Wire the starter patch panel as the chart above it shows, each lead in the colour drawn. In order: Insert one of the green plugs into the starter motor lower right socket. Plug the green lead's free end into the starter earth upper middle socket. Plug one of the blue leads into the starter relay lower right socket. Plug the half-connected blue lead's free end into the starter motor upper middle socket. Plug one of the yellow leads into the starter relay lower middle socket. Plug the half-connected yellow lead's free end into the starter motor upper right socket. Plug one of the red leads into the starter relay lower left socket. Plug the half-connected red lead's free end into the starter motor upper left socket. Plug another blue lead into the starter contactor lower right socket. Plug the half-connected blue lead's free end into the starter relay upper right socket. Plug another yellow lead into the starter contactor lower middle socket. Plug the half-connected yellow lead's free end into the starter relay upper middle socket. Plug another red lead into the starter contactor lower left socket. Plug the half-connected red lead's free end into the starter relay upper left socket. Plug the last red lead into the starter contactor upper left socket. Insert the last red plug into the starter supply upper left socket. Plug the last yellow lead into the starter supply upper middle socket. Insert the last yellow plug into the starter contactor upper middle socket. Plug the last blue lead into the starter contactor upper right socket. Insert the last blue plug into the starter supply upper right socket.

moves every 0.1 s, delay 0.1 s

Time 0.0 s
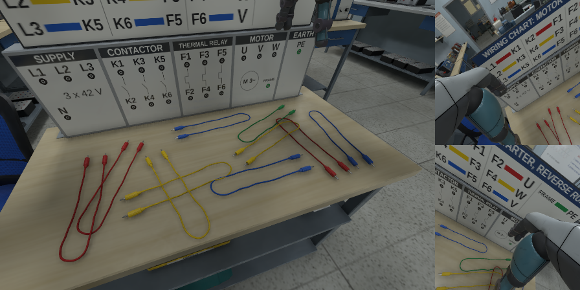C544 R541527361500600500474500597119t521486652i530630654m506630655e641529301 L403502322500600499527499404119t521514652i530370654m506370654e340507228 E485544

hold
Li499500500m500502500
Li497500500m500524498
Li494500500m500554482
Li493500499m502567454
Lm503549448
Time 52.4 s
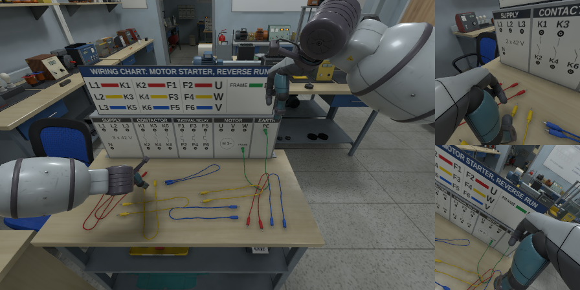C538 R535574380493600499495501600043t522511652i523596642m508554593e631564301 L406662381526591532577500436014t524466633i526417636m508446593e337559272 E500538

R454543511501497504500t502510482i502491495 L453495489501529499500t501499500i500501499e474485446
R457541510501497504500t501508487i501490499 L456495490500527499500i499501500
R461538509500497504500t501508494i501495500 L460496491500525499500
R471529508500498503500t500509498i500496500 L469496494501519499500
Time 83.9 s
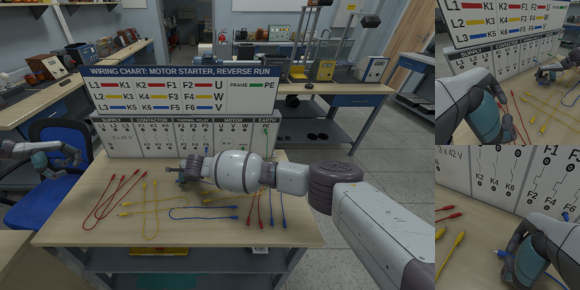C538 R453677401469595498494500600000t524543633i527569636m509555580e570596323 L360629367547587483466500406013t524465633i526418636m508446593e327551245 E500538

R537469507491526501500t502509496i502491495m500501499
R537475507490529501500t502511495i502489494
R538478507490530502500t502513494i502488493
R537478507490530503500t502514493i503486492
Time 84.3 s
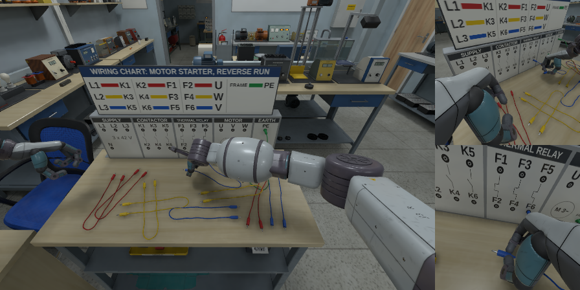C538 R467664404467594498529512595000t524543633i527568636m509556578e578591324 L360629367547587483466500406013t524465633i526418636m508446593e327551245 E500538

R539479507490531504500t502516492i503485491
R538478507491531504500
R538478507492531505500
R538478508493530506500i502485490
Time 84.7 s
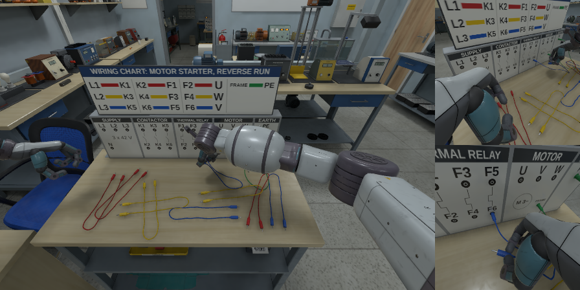C538 R485653407460591503569528567000t525543633i529568636m509556578e584589323 L360629367547587483466500406013t524465633i526418636m508446593e327551245 E500538

R537479507493530507500
R537479507494531508500
R537479507495531509500
R537479511497530509500
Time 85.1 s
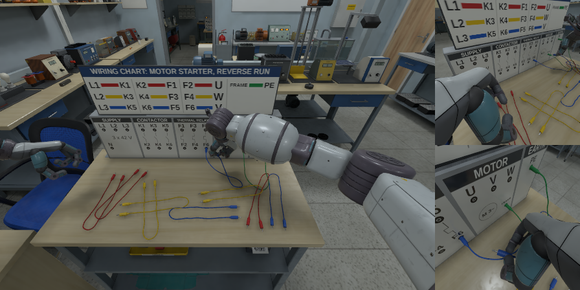C538 R498645410454588513585540534000t524543633i527569636m509556578e589588322 L360629367547587483466500406013t524465633i526418636m508446593e327551245 E500538

R537480517498529508500
R532484527498524507500
R524489538499517505500
R514495539499510503500
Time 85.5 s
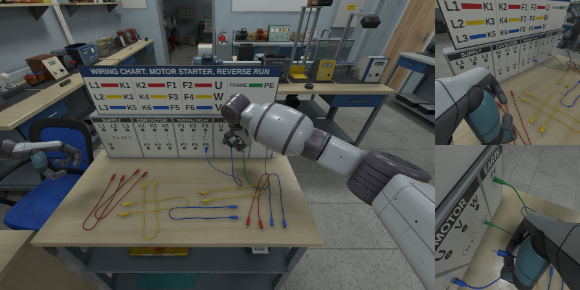C538 R515636420452582531585552495000t524543633i527569636m509556578e592586322 L360629367547587483466500406013t524465633i526418636m508446593e327551246 E500538

R505499533
R501501521
R499501509
Rt503514493i503486492
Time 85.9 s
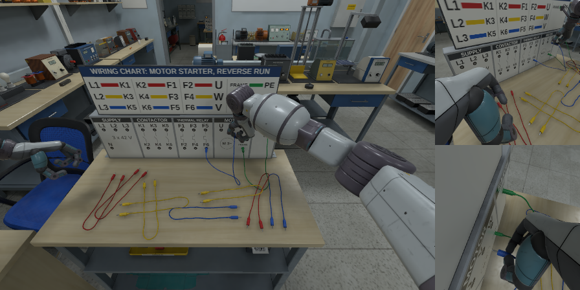C538 R517635431452581533584554489000t524543633i527569636m509556578e586583324 L360630367547587483466500406013t524465633i526418636m508446593e327551245 E500538

Rt503510495i502490494
Rt502506497i501493496m500500499
hold
Rm500500501
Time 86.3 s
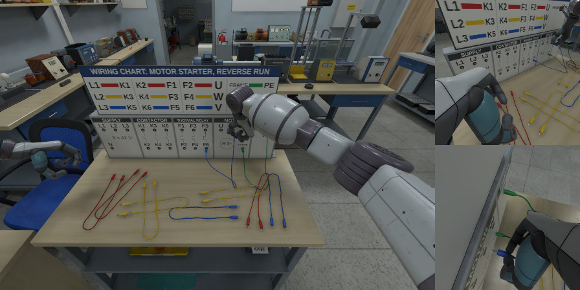C538 R517635432452581533584554489000t525543633i527568636m509556578e586583324 L360629367547587483466500406013t524465633i526418636m508446593e327551245 E500538

Rm500500501
hold
R499499501501500500500t502508496
R498499503i502492495
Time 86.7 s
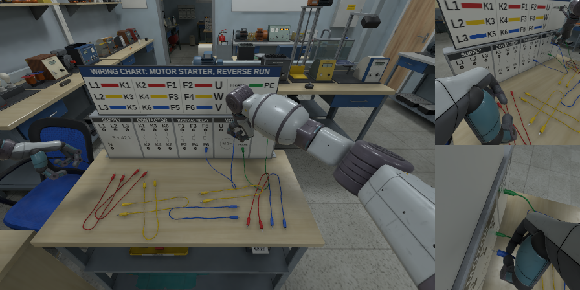C538 R517635432452581534584554490000t525543633i527568636m509556578e586583324 L360629367547587483466500406013t524465633i526418636m508446593e327551245 E500538

R498500504501499500500
R498500505
R498500505500499500500
R498500505501499500500
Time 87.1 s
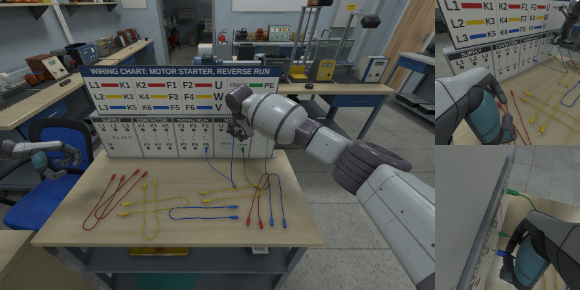C538 R516635434452581534584554491000t525543633i528568635m509556578e584583325 L360629367547587483466500406013t524465633i526418636m508446593e327551245 E500538

R499500504
R500501504
R500500505
R500500505
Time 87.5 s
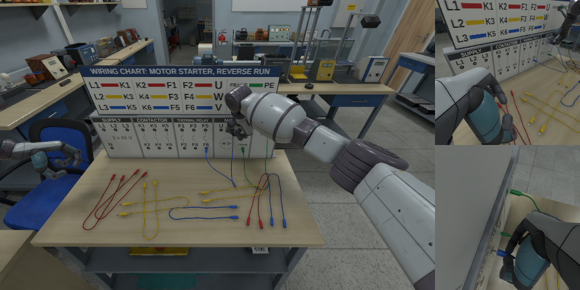C538 R516635436452581534584554492000t525543633i528568635m509556578e583583326 L360629367547587483466500406013t524465633i526418636m508446593e327551245 E500538

R500499504
Rt501511495i501490494
R500500502t502513494i502488493
Rt502514493i502487492
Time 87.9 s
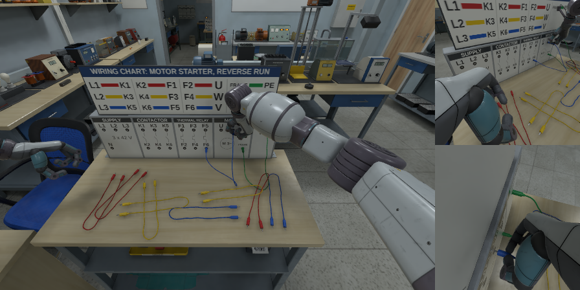C538 R516635437452581534584554492000t525543633i527568635m509556578e582582326 L360629367547587483466500406013t524465633i526418636m508446593e327551245 E500538

Rt502513494i502488493
Rt503514493i503487492
Rt503513494i503488493
R501501501t503516492i503485491
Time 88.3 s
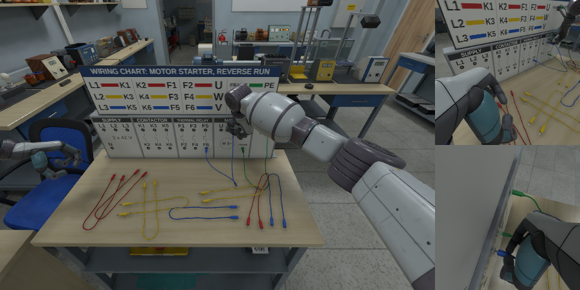C538 R516635437452581534584554492000t525543633i529569636m509556578e582582326 L360629367547587483466500406013t524465633i526418636m508446593e327551245 E500538

R502500503t503519490i502481488
R502499504501500499500t503521489i502480486
R502500504502501499500t504521488
R502501505503502500500
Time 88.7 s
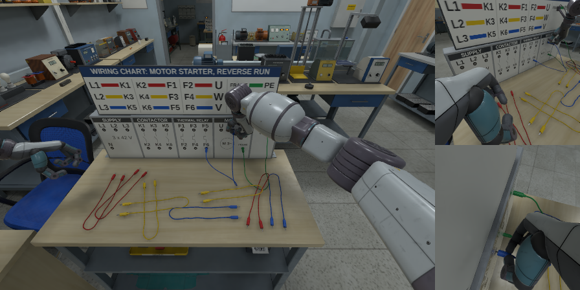C538 R516635438452581535584553493000t524543633i527568636m509556578e582582326 L360629367547587483466500406013t524465633i526418636m508446593e327551246 E500538

R502501507503502500500
R502500508503502500500
R502500508
R502500508
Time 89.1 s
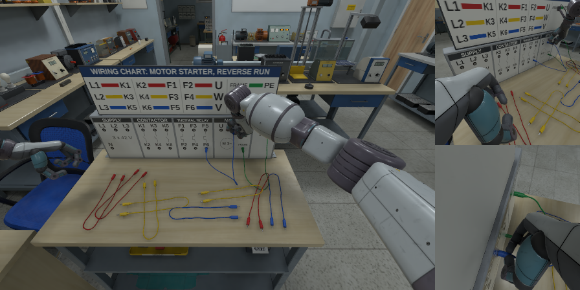C538 R516635439453579539584553493000t523544633i527569636m509556578e582583326 L360629367547587483466500406013t524465633i526418636m508446593e327551246 E500538

R502500509
R503500511t504520489
R503500512
R500502502
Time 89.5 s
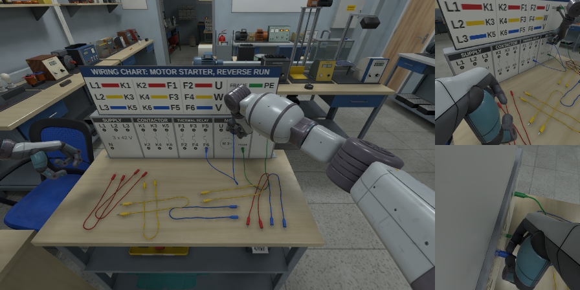C538 R516635441453579540584554493000t520544632i527569636m509556578e581582327 L360629367547587484466501406013t524465633i526418636m508446593e327551246 E500538

R501502500
R501502501
hold
hold
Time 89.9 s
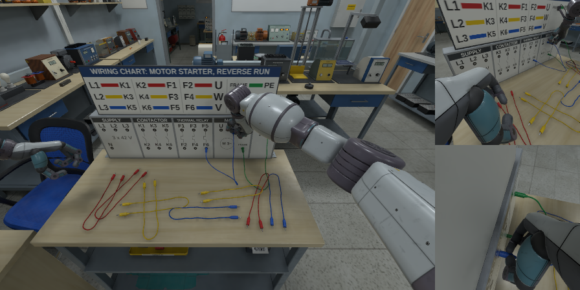C538 R516635440453579540584554493000t521544632i527569636m509556578e582583326 L360629367547587483466500406013t524465633i526418636m508446593e327551246 E500538

hold
R502501501
R502501500
R502501499
hold
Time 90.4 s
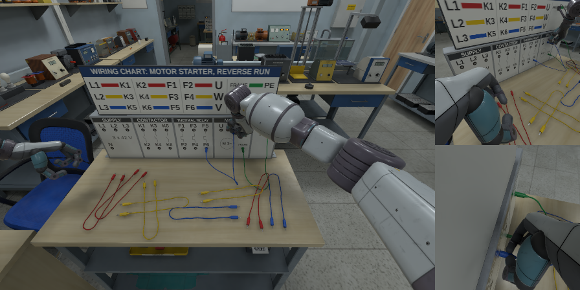C538 R517635440453579540584554493000t521544632i527569636m509556578e582582326 L360630367547587483466500406013t524465633i526418636m508446593e327551245 E500538

hold
Rt503510495i502489493
Rt499500500i500499500
R502500499t500499500i500501500
R502498497
R504494488t501500500i500502500
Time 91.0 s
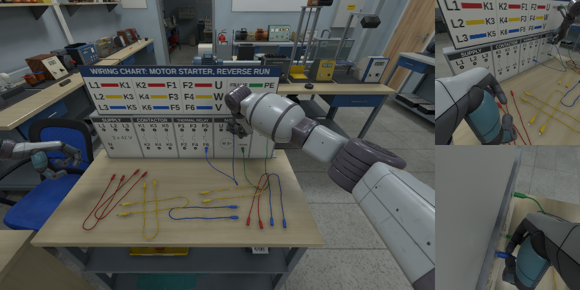C538 R517635439453579540584553493000t521542633i527570636m509556578e583582326 L360630367547587483466500406013t524465633i526418636m508446593e327551245 E500538

R507488477500499500500t500499500
R508485460500496499500t500495500i499505500m500500501
R506486446499491498500t502492501i499510499m500499506
R502492443499482495500t503492501i499510499m500500507
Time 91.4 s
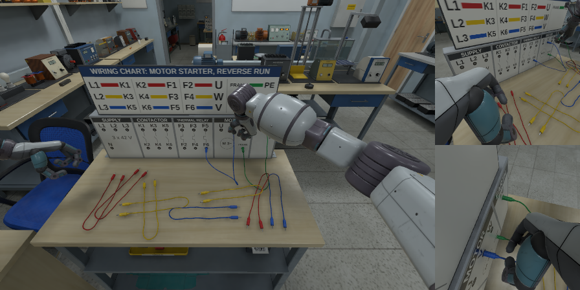C538 R519630424453580537585552498007t521538633i526575636m509556580e597583320 L360629367547586483466500406013t524465633i526418636m508446593e327551245 E500538

R498496449499473492500t502496500m500500507
R494503456500468491500t502499500m500500507
R490508461501466490500t501501500m500499506
R486514465502466491500m500499505
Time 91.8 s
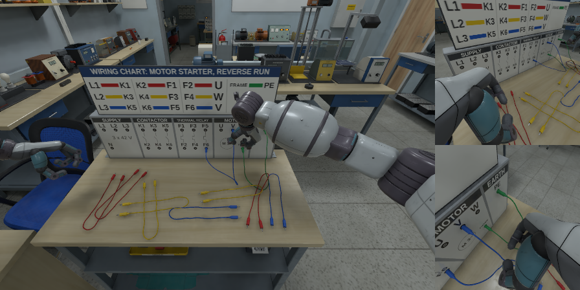C538 R517631404452586518585540535013t524534633i526581636m509555589e609581314 L360630367547587483466500406013t524465633i526418636m508446593e327551245 E500538

R481518470503466492500m500499503
R478524477505466492500
R475528483506467493500
R474531487507467494500
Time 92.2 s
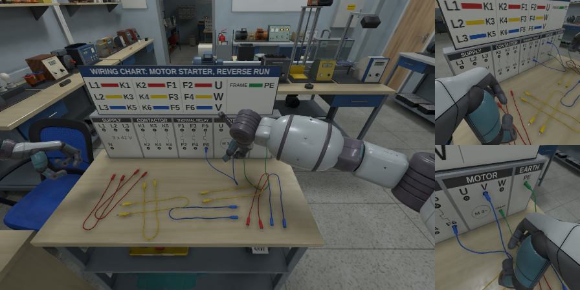C538 R509640393459591501562527574012t524535633i526581636m509554592e612582312 L360629367547587483466500406013t524465633i526418636m508446593e327551246 E500538

R473532490508467495500
R473532491509467496500
R473532491509467497500
R473534491510467499500
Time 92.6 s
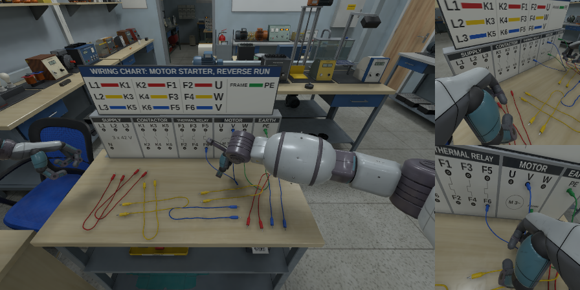C538 R498654388467594494521514597012t524535633i526581636m509554592e611586311 L360629367547587483466500406013t524465633i526418636m508446593e327551245 E500538

R474536492510469500500
R477541493508474501500
R481543494506481502500
R487539496503489502500
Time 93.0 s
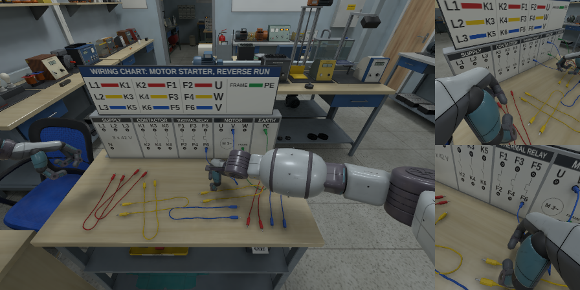C538 R488670385471595493483502599012t524535633i526581636m509554592e608592310 L360629367547587483466500406013t524465633i526418636m508446593e327551245 E500538

R493529498
R497515500501500501500
hold
hold
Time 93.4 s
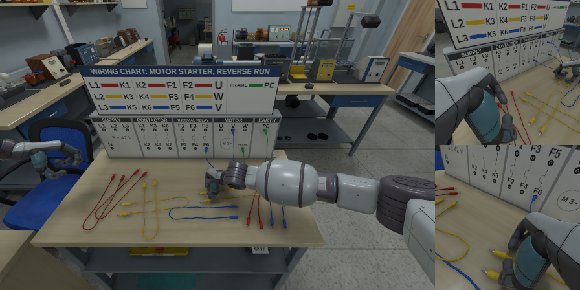C538 R486678385470595493479501598012t524535633i526581636m509554592e606597309 L360629367547587483466500406013t524465633i526418636m508446593e327551245 E500538

hold
R505502502
R509504505
R512507506
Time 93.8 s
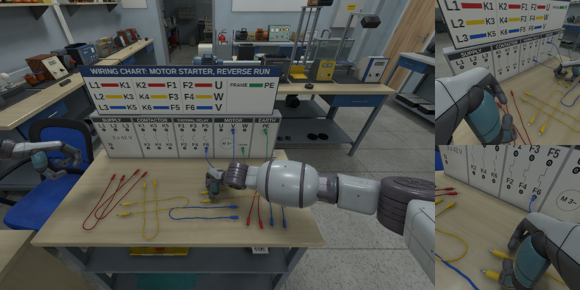C538 R488679386470595493480501598012t524535633i526581636m509554592e607596309 L360630367547587483466500406013t524465633i526418636m508446593e327551245 E500538

R510509505
R502511502
R493510499
R487507497
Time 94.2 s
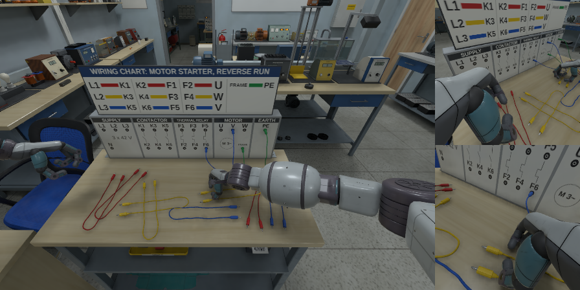C538 R490683387470595493480501598012t524535633i526581636m509554592e607597308 L360629367547587483466500406013t524465633i526418636m508446593e327551245 E500538

R486503497501499499500
R488501498
R491501498500500500500
hold
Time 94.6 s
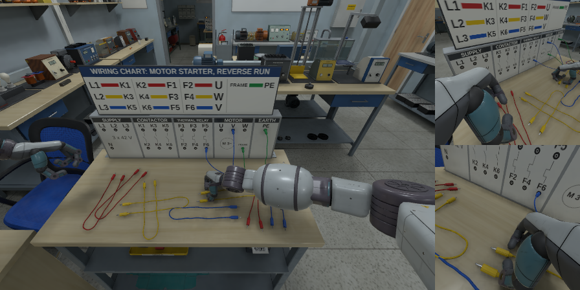C538 R485684386470595493479500598012t524535633i526581635m509554592e604599309 L360629367547587483466500406013t524465633i526418636m508446593e327551245 E500538

hold
hold
R500501500
R500503500
R500504500
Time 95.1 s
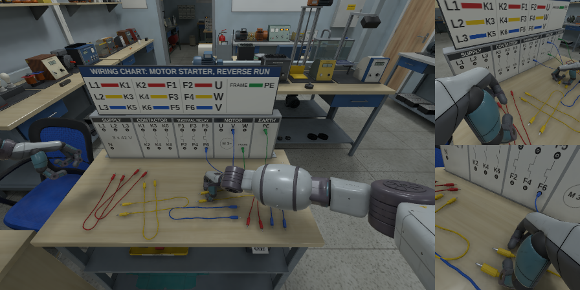C538 R484684386470595493479500598012t524535633i526581635m509554592e603600310 L360629367547587483466500406013t524465633i526418636m508446593e327551245 E500538

R500500500
hold
Rt500500501
hold
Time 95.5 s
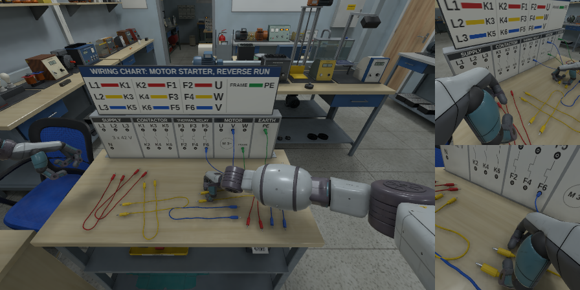C538 R484684385470595493479501598012t524535633i526581635m509554592e603600310 L360629367547587483466500406013t524465633i526418636m508446593e327551245 E500538

hold
hold
R499501500
R499502500
hold
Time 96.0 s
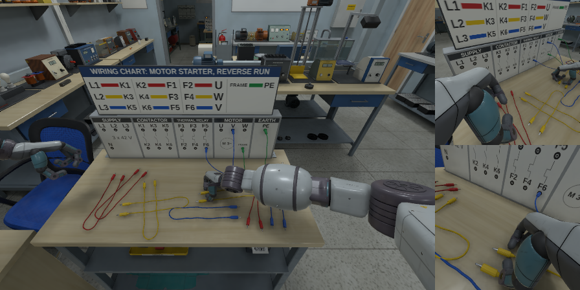C538 R484684386470595493479500598012t524535633i526581635m509554592e603600310 L360629367547587483466500406013t524465633i526418636m508446593e327551245 E500538

hold
Rt500503500i500496500
Rt500504500i500495500
Ri501495500
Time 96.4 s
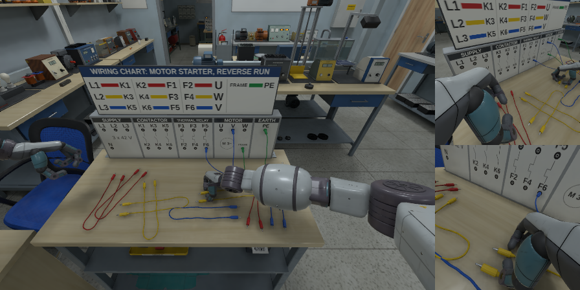C538 R484684386470595493479501598009t524537633i526578635m509554592e603600310 L360629367547587483466500406013t524465633i526418636m508446593e327551245 E500538

Ri501495500
Ri501495500
Rt499502500i500495500
Rt499503500i500495500
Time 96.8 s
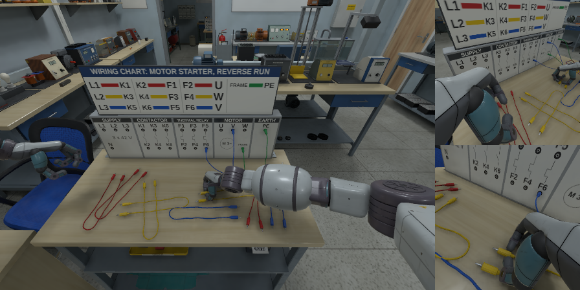C538 R484684385470595493479501598004t525539633i527573635m509554592e603600310 L360629367547587483466500406013t524465633i526418636m508446593e327551245 E500538

Rt499504500i500495500
Rt500499501i500499500
Rt501506498i501494497m500500499
Rt502513495i503487493m500500496
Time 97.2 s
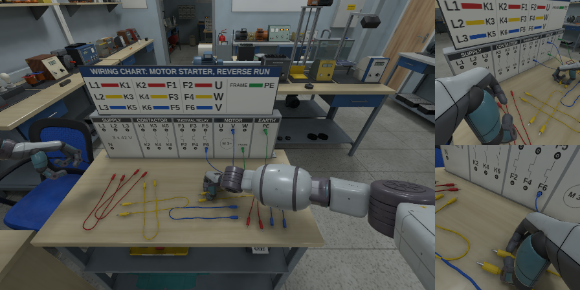C538 R484684386470595493479500598001t524541633i527570636m509554592e603600310 L360629367547587483466500406013t524465633i526418636m508446593e327551245 E500538

Rt502518492i503483490
Rm500500496
Rt502517492i501485491m500500496
Ri500485491m500500496
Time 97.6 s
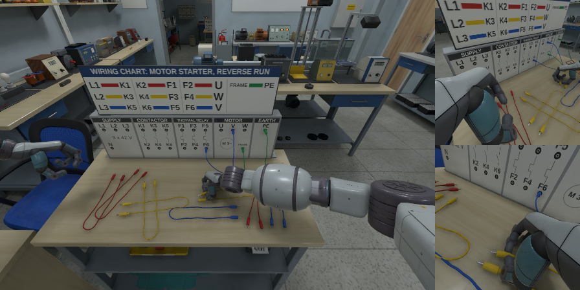C538 R484684386470595493479500598000t524542633i531568635m509554587e603600310 L360629367547587483466500406013t524465633i526418636m508446593e327551246 E500538

Rm500500496
Rt503518492i501484491m500500496
hold
Rm500500496
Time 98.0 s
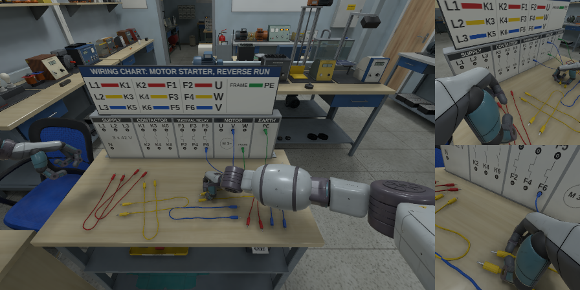C538 R484684386470595493479500598000t523543633i528568635m509554582e603600310 L360629367547587483466500406013t524465633i526418636m508446593e327551246 E500538

hold
R500494501500501500500
R499482501499503500500t503518491i503483490m500502499
R495471504495510499500t503516492i502485491m500502499
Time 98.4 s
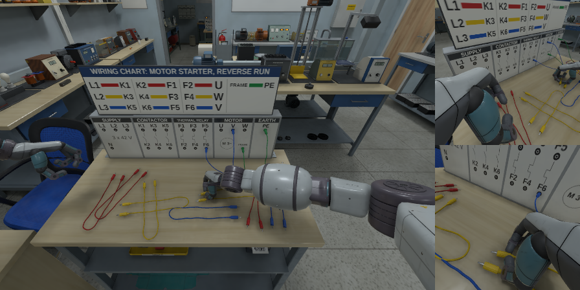C538 R484682385470595493480501598000t523543633i528568636m509554579e603600310 L360630367547587483466500406013t524465633i526418636m508446593e327551245 E500538

R490468506490519498500t503512495i502489494m500502498
R485472507486526498500t502510496i501490495
R483477509484530499500t502512494i500489493
R483481511483531501500t503514493i502487492m500499501
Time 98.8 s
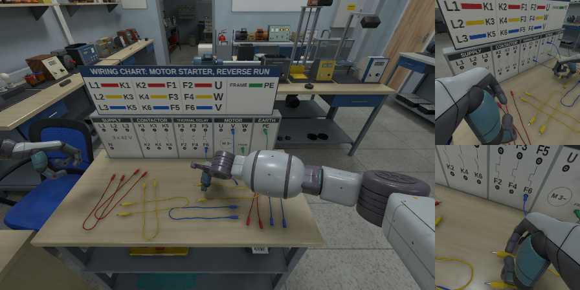C538 R480670388468594488509516598000t523543634i528568636m509557577e598597314 L360629367547587483466500406013t524465633i526418636m508446593e327551246 E500538

R482484511483531503500t503516492i503485491
R483487513484531505500t503517491i501484490
R485489516485531506500t504519490
R487492519486531508500i500484489
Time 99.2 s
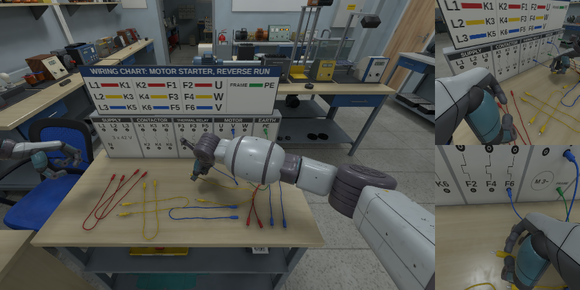C538 R472663394453587484552542574000t523543634i530568636m509556579e580597321 L360629367547587483466500406013t524465633i526418636m508446593e327551245 E500538

R489494522488531510500
R492498523489531511500t504518491i502483489
R494500524490531512500
R496502525492530514500
